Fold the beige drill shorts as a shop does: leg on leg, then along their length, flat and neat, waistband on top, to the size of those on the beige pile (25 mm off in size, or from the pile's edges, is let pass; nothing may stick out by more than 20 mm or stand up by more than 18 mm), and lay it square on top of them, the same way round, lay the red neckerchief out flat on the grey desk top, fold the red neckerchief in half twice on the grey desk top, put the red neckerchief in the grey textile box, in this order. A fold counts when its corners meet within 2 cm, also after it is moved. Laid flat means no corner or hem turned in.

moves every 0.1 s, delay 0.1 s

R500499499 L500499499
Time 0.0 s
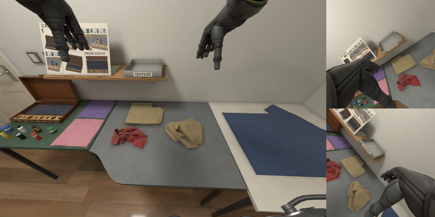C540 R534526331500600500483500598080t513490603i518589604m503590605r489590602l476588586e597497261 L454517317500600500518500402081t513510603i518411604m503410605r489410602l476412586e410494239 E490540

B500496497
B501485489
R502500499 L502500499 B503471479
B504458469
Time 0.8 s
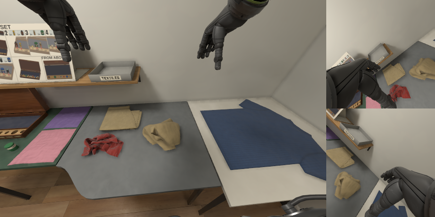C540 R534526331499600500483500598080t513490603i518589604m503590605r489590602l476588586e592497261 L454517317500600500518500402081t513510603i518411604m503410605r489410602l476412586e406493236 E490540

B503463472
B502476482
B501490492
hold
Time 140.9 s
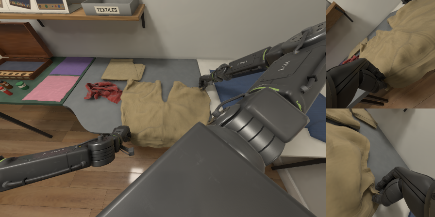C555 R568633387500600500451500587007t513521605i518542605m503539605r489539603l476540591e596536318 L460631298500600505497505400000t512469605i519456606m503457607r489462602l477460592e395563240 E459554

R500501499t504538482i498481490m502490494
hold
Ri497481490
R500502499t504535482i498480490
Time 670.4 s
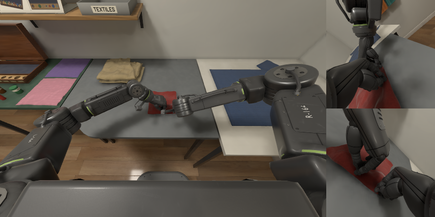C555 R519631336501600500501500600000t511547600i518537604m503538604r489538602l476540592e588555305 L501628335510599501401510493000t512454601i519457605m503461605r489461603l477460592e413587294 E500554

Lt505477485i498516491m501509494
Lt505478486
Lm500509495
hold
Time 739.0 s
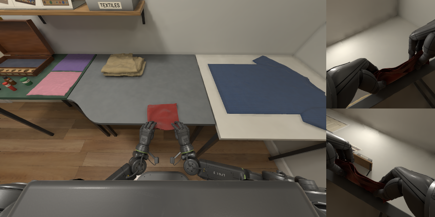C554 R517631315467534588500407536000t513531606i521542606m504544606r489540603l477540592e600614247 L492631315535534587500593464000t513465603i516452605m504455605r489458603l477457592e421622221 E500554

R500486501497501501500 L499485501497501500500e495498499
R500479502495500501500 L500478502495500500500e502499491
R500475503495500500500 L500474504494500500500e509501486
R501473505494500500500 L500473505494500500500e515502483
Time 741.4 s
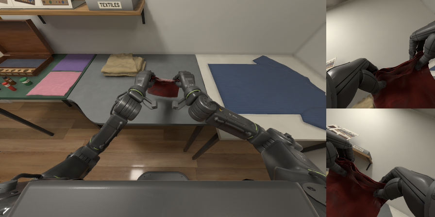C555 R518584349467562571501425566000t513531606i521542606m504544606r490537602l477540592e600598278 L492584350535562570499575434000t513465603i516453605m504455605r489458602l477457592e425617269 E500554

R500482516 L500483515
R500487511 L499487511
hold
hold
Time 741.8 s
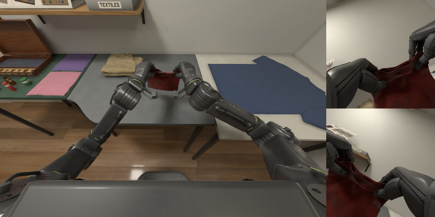C555 R518578355467562571501425566000t513531606i521542606m504544606r490537602l477540592e599595282 L492578355535562570499575434000t513465603i516453605m504455605r489458602l477457592e426614275 E500554

hold
hold
hold
hold
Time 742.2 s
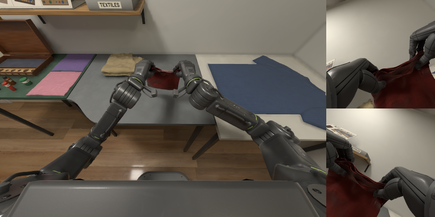C555 R518578356467562571501424566000t513531606i521542606m504544606r490537602l477540592e598595283 L492577356535562570499575434000t513465603i516453605m504455605r489458602l477457592e426614276 E500554

hold
hold
hold
hold
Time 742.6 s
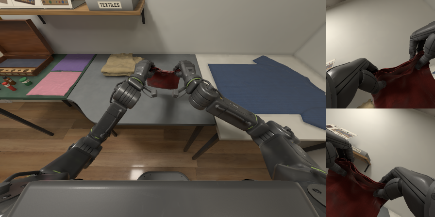C555 R518578356467562571501424566000t513531606i521542606m504544606r490537602l477540592e598595283 L492577356535562570499575434000t513465603i516453605m504455605r489458602l477457592e426614276 E500554

hold
R500499499
R500498499e501496501 L500498499e497496502
R500495499e501493501 L500495499e497493502
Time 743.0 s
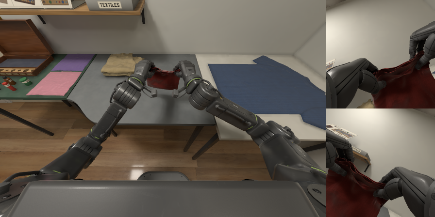C555 R518578356467562571501424566000t513531606i521542606m504544606r490537602l477540592e598595283 L492577356535562570499575434000t513465603i516453605m504455605r489458602l477457592e426614276 E500554

R500490499e501489501 L500490499e498489501
R500485499e500485501 L500485499e500485500
R500480499e500480500 L500480499e500480500
R500475499e500476501 L500475499e500476501
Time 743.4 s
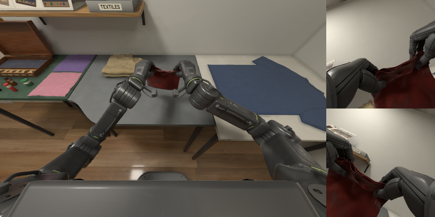C555 R518577356467562571501424566000t513531606i521542606m504544606r490537602l477540592e599593283 L492577356535562570499575434000t513465603i516453605m504455605r489458602l477457592e425612276 E500554

R500470499e499473502 L500470499e501474503
R500469499e499473503 L500469499e501473503
R500470499e499473502 L500470499e501473503
R500472499e499474501 L499472499e500474501
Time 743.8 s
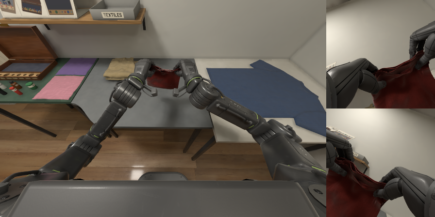C555 R518576356467562571501424566000t513531606i521542606m504544606r490537602l477540592e599593283 L492576356535562570499575434000t513465603i516453605m504455605r489458602l477457592e426613277 E500554

R499473498e499474501 L499473499e500474500
R499473498e499474501 L500473499e500474500
R499475499e500474500 L500475499e500474499
R500474499e500474500 L500474499e500474500
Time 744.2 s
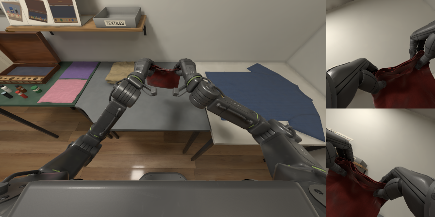C555 R518576355467562571501424566000t513531606i521542606m504544606r490537602l477540592e599592284 L492576356535562570499575434000t513465603i516453605m504455605r489458602l477457592e426611277 E500554

R500474499e500474500 L500473499e500474500
R500474499e500474500 L500474498e500474500
R500473499e499474501 L500473498e500474500
R500474499e499475500 L499475499e500475500
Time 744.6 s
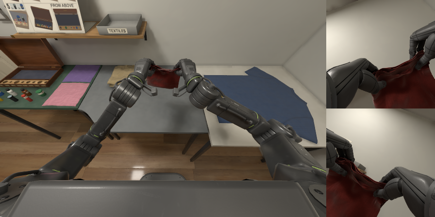C555 R518576356467562571501424566000t513531606i521542606m504544606r490537602l477540592e599593283 L492576356535562570499575434000t513465603i516453605m504455605r489458602l477457592e426613277 E500554

R500473499e499475501 L499473499e500474501
R500475498e500475500 L500475499e500475500
R500474498e500474501 L500474499e500474501
R500475498e500475500 L500475499e500475500
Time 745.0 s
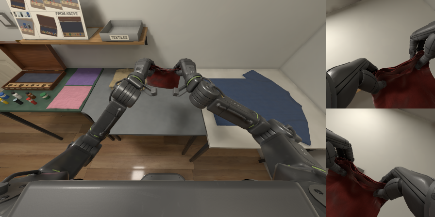C555 R518576356467562571501425566000t513531606i521542606m504544606r490537602l477540592e599593283 L492576356535562570499575434000t513465603i516453605m504455605r489458602l477457592e426613277 E500554

R499475499e499475501 L500475499e500475500
R499475499e499476500 L499475499e500475500
R499475499e499476500 L499475498e500475500
R500474499e499475500 L499474498e500475500
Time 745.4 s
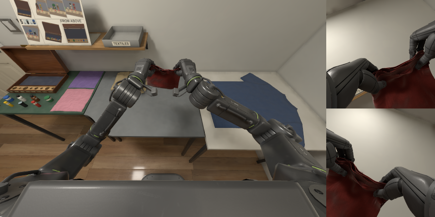C555 R518576355467562571501424566000t513531606i521542606m504544606r490537602l477540592e599592283 L492576356535562570499575434000t513465603i516453605m504455605r489458602l477457592e426611277 E500554

R500474499e500474501 L500473498e501474501
R500474499e500474501 L500474499e501474501
R500474499e500475501 L500474499e500475501
R500475499e499476500 L500476499e500476500
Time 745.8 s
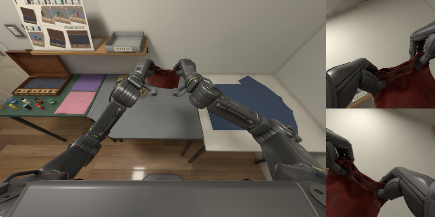C555 R518576356467562571501424566000t513531606i521542606m504544606r490537602l477540592e599593283 L492576356535562570499575434000t513465603i516453605m504455605r489458602l477457592e426613277 E500554

R500478498e500477499 L500478499e500477498
R500483498e500479497 L500483499e499479496
R500488498e500485498 L500488499e499485497
hold
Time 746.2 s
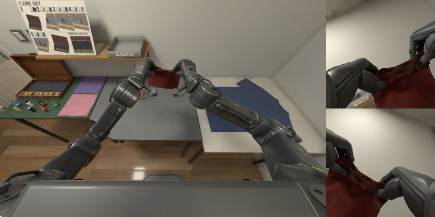C555 R518577355467562571501425566000t513531606i521542606m504544606r490537602l477540592e599593283 L492577356535562570499575434000t513465603i516453605m504455605r489458602l477457592e425613276 E500554

hold
hold
hold
hold
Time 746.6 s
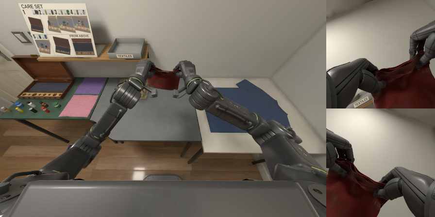C555 R518578355467562571501425566000t513531606i521542606m504544606r490537602l477540592e599594283 L492578356535562570499575434000t513465603i516453605m504455605r489458602l477457592e425613276 E500554

hold
hold
B503504500
B509510500
B516519500
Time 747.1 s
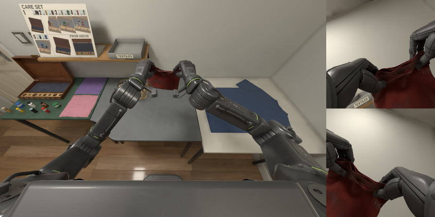C554 R518577356467561572501424565000t513531606i521542606m504544606r490537602l477540592e599594283 L492577356535562570499575434000t513465603i516453605m504455605r489458602l477457592e425613277 E500554

R495500502499500500500 B522527500
B528534500
L495500500 B534539500
B538544500
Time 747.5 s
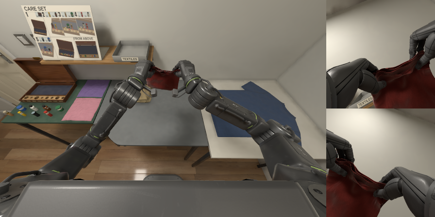C554 R517578356467562571501425566000t513531606i521542606m504544606r490537602l477540592e600594282 L492578357535562570499575434000t513465603i516453605m504455605r489458602l477457592e427613275 E500554

B541548500
B543551500
B544552500
B544552500
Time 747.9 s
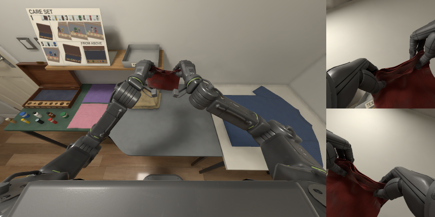C555 R518577356467562571501425566000t513531606i521542606m504544606r490537602l477540592e601594281 L492577356535562570499575434000t513465603i516453605m504455605r489458602l477457592e428613274 E500554

B543550500
B540547500
B536543500
B532538500
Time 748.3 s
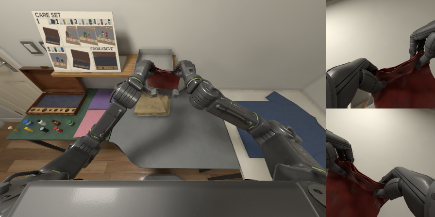C555 R518578355467562571501425566000t513531606i521542606m504544606r490537602l477540592e602594280 L492578356535562570499575434000t513465603i516453605m504455605r489458602l477457592e428613273 E500554

B527532500
R502499498 B521525500
B515518500
B508509500
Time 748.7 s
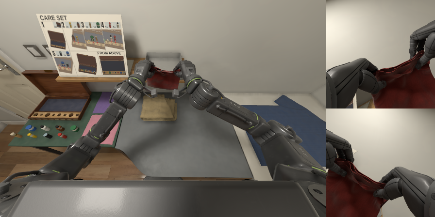C555 R518578355467562571501425566000t513531606i521542606m504544606r490537602l477540592e601594281 L492578355535562570499575434000t513465603i516453605m504455605r489458602l477457592e427613274 E500554

hold
hold
B500500500
hold
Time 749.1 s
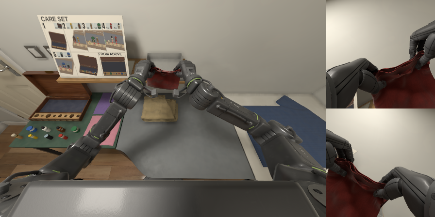C554 R518577355467562571501425566000t513531606i521542606m504544606r490537602l477540592e598594283 L492577356535562570499575434000t513465603i516453605m504455605r489458602l477457592e424613277 E500554

hold
hold
hold
hold
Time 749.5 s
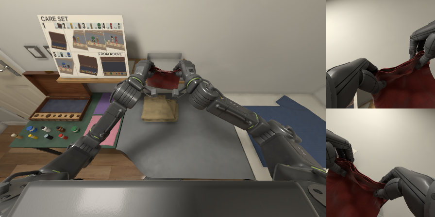C555 R518578355467562571501425566000t513531606i521542606m504544606r490537602l477540592e599594282 L492577356535562570499575434000t513465603i516453605m504455605r489458602l477457592e426613276 E500554

hold
hold
hold
hold
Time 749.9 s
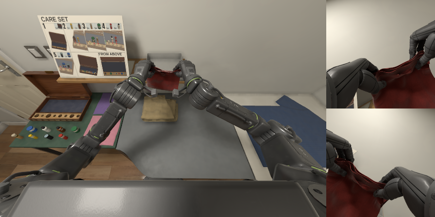C555 R518578356467562571501425566000t513531606i521542606m504544606r490537602l477540592e599594283 L492577356535562570499575434000t513465603i516453605m504455605r489458602l477457592e425613276 E500554

hold
hold
hold
hold
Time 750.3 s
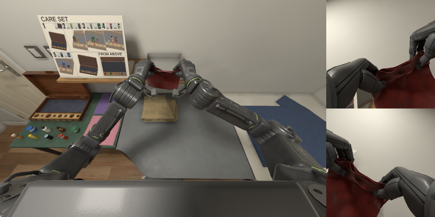C555 R518578355467562571501425566000t513531606i521542606m504544606r490537602l477540592e599594283 L492577356535562570499575434000t513465603i516453605m504455605r489458602l477457592e425613276 E500554

hold
hold
hold
hold
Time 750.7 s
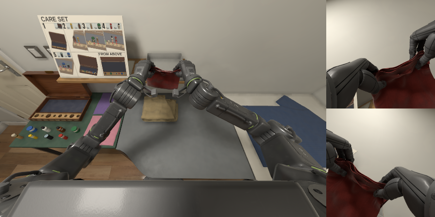C555 R518578355467562571501425566000t513531606i521542606m504544606r490537602l477540592e599594283 L492577356535562570499575434000t513465603i516453605m504455605r489458602l477457592e425613276 E500554

R501491500 L501491500
R501482501 L501482501
R502476503 L502476503
R502475505 L502475505
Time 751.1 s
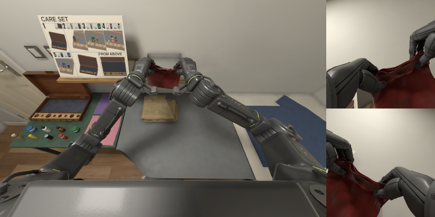C555 R518574356467562571501425566000t513531606i521542606m504544606r490537602l477540592e599593284 L493574356535562570499575434000t513465603i516453605m504455605r489458602l477457592e426612278 E500554

R502476507 L502476507
R502478509 L502478509
R502480512 L502480512
R501481516e498486511 L501482515
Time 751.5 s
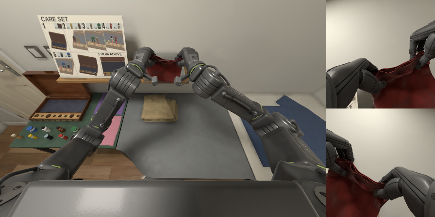C555 R519566359467562571501425566000t513531606i521542606m504544606r490537602l477540592e598588287 L493566359535562570499575434000t513465603i516453605m504455605r489458602l477457592e428608285 E500554

R501483521 L500483521
R500484526 L500484526
R499486530 L499486530
R499489532 L499489532
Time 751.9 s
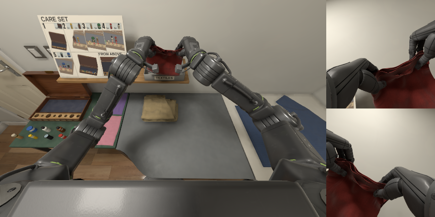C555 R519560369467562571501425566000t513531606i521542606m504544606r490537602l477540592e596583293 L494560369535562570499575434000t513465603i516453605m504455605r489458602l477457592e431601292 E500554

R499492532 L499492532
R500495532 L499496532e505485513
R500498532 L499498532e505486512
R500500532 L499499532e506486511
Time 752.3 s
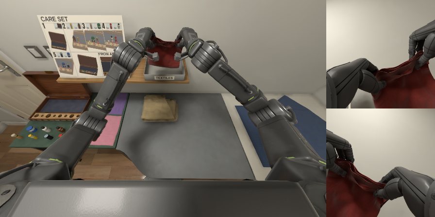C555 R519558379467562571501425566000t513531606i521542606m504544606r490537602l477540592e593581296 L494558380535562570499575434000t513465603i516453605m504455605r489458602l477457592e433597295 E500554

R500501532 L500500532e509487511
R500501532 L500501532e509486511
R500502532 L500502532
R500502531 L500503531
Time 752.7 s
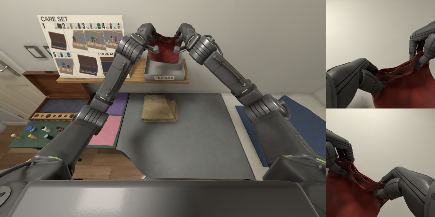C555 R519558393467562571501425566000t513531606i521542606m504544606r490537602l477540592e587578300 L494558393535562570499575434000t513465603i516453605m504455605r489458602l477457592e436591300 E500554

R500504529 L499504530
R500505528e484491510 L500505528
R500509527 L500508527
R500511526 L500512525
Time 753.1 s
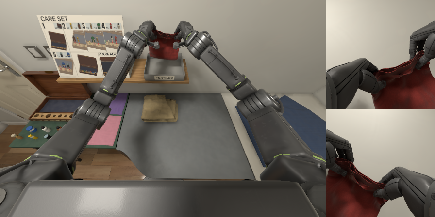C555 R519560402466562571501425566000t513531606i521542606m504544606r490537602l477540592e583576302 L494560403535562570499575434000t513465603i516453605m504455605r489458602l477457592e439588303 E500554

R500514524 L500514523
R499515521 L499516521500499500500
R500516518 L499516518
R500516515 L500516515
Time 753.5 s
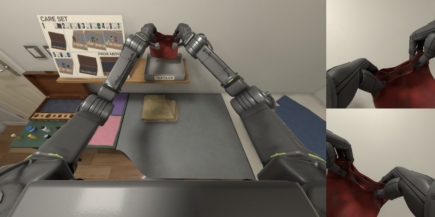C555 R519566412466562571501425566000t513531606i521542606m504544606r490537602l477540592e576575305 L494566412535562570499575434000t513465603i516453605m504455605r489458602l477457592e443584305 E500554

R500517512 L500517512
R500517509 L500517510
R499512505 L500512506
hold
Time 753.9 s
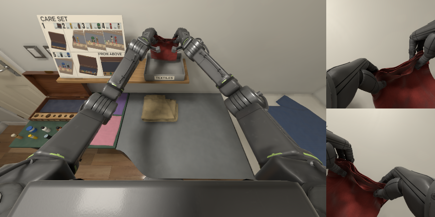C555 R519572416466562571501425566000t513531606i521542606m504544606r490537602l477540592e572576306 L494572417535562570499575434000t513465603i516453605m504455605r489458602l477457592e446583305 E500554

R500501499
hold
hold
hold
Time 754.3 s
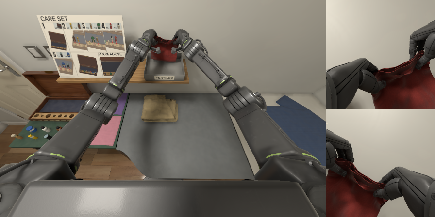C555 R520572417467562571501425566000t513531606i521542606m504544606r490537602l477540592e571576306 L494572417535562570499575434000t513465603i516453605m504455605r489458602l477457592e447583306 E500554

hold
L500499497
hold
hold
L499499498
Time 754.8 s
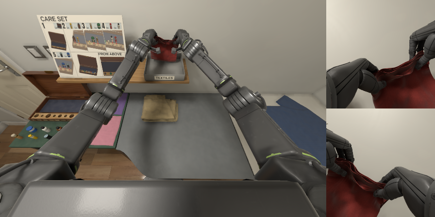C555 R520573417467562571501425566000t513531606i521542606m504544606r490537602l477540592e571576306 L494572417535562570499575434000t513465603i516453605m504455605r489458602l477457592e446583305 E500554

hold
hold
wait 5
R498500502500497500500 L499500500500498500500
R497500506500495500500 L498501502500496500500
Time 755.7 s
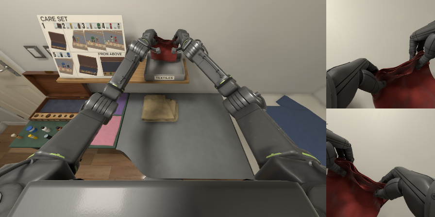C555 R520572417467562571501425566000t513531606i521542606m504544606r490537602l477540592e571576306 L494572417535562570499575434000t513465603i516453605m504455605r489458602l477457592e446583305 E500554

R497502508500493499500 L498502503500495500500
R498502508500494499500 L498503503500495500500
R500504505500496500500 L498505501500495500500
R500505502500497500500 L499507500
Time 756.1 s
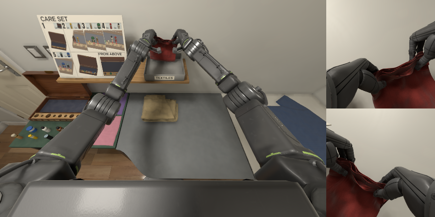C555 R518573420462562569496425566000t513531606i521542606m504544606r490537602l477540592e570572307 L493573418531562572503575434000t513465603i516453605m504455605r489458602l477457592e449584305 E500554

R500508499 L499509498
R500510498 L500510497501499500500
R499512495 L500510495
R499511493 L500510494500500500500
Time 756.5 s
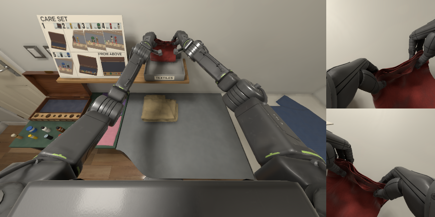C555 R518576421460562567495425566000t513531606i521542606m504544606r490537602l477540592e569571308 L493576419529562573505575434000t513465603i516453605m504455605r489458602l477457592e451586304 E500554

R499510490500501500500 L499509492500501500500
R500510488500502500500 L499509490500502500500
R499509487 L499509489
R499508487500502500500 L499509490499502500500
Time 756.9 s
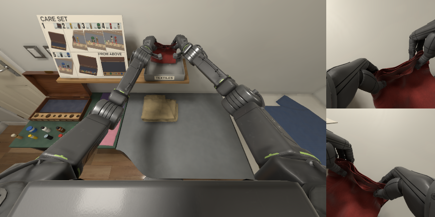C555 R518581418461562568495425566000t513531606i521542606m504544606r490537602l477540592e570578305 L493580416530562573504575434000t513465603i516453605m504455605r489458602l477457592e450590302 E500554

R499509488499501500500 L499510490
R500509488498501500500 L499509490498502500500
R500509488498501500500 L500509489497502499500
R500508488497502500500 L500508489
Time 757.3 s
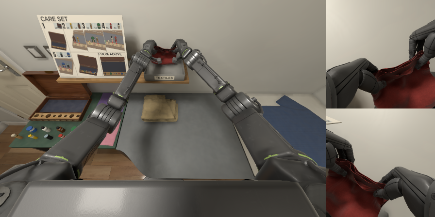C555 R518584415462563568496426567000t513531606i521542606m504544606r490537602l477540592e572582304 L493584414531563571503574433000t513465603i516453605m504455605r489458602l477457592e448593301 E500554

R500508488497502500500 L499508489497501500500
R500507488497501500500 L500508489497501500500
R499508488497501500500 L499508490497502500500
R499507488497501500500 L500507490497502500500
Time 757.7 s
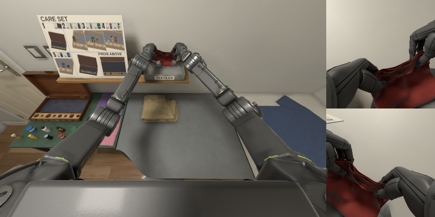C555 R518587411464565566498428570000t513531606i521542606m504544606r490537602l477540592e573585302 L493587410532565568502572430000t513465603i516453605m504455605r489458602l477457592e446595299 E500554

R499507489497501500500 L499507490497501500500
R500507489497501500500 L500506490497501500500e492501499
R500506489497501500500e505501498 L500506490497501500500e492500499
R500505489497501500500 L500505491497502500500e493500499
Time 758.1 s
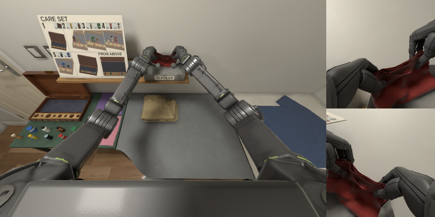C555 R518590408464568564499431572000t513531606i521542606m504544606r490537602l477540592e575588300 L493590407533568566501569428000t513465603i516453605m504455605r489458602l477457592e443597298 E500554

R499505490497501500500 L499505491497501500500e495501498
R499505490497501500500 L500505491497501500500
R500505490497501500500 L499505491497501500500
R500504491497501500500 L499504492497501500500
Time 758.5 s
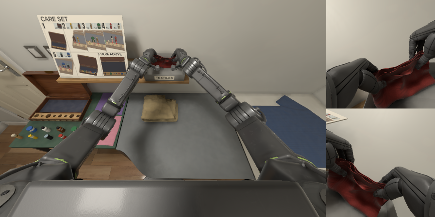C555 R518592404465570562500434575000t513531606i521542606m504544606r490537602l477540592e577589299 L493592404534570563500567425000t513465603i516453605m504455605r489458602l477457592e441598297 E500554

R500502493 L500502494498501500500
hold
hold
hold
